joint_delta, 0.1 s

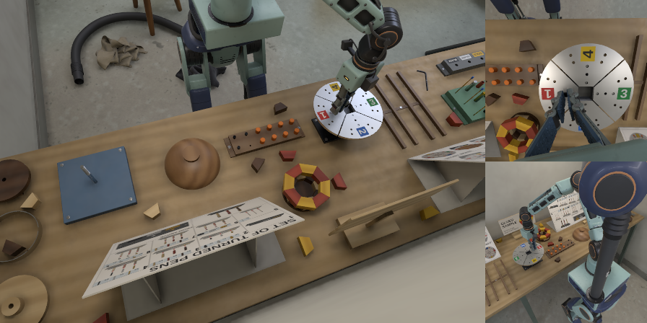R joints 22 47 65 109 -50 59 -129, 449 200 946, 0 0 -100, -25 97 0, 8. Torso joints 376. Base. Camera 855 -318 1662, -40 22 -89, 34 94 8

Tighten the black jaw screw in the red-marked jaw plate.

R500500500500500500501492 B500500500
